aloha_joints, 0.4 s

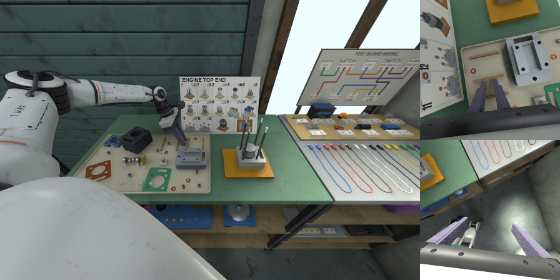R joints -28 129 46 102 -54 93 -142, 405 -302 299, 0 0 -100, 0 -100 0, 128. L joints 103 69 -124 77 -63 60 -62, 501 450 27, 15 -27 -95, -86 -50 0, 22. Torso joints 391. Base. Head 34 42. Camera 139 47 506, 62 42 -67, 56 -83 0
[1.801, 1.198, -2.169, 1.343, -1.100, 1.056, -1.080, 0.17, -0.481, 2.255, 0.800, 1.789, -0.946, 1.616, -2.483, 1.00, 0.391, 0.000, 0.000, 0.000, 0.593, 0.731]

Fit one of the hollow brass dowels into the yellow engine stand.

[1.802, 1.198, -2.169, 1.343, -1.100, 1.056, -1.080, 0.00, -0.481, 2.255, 0.800, 1.788, -0.946, 1.616, -2.483, 1.00, 0.391, 0.000, 0.000, 0.000, 0.593, 0.731]
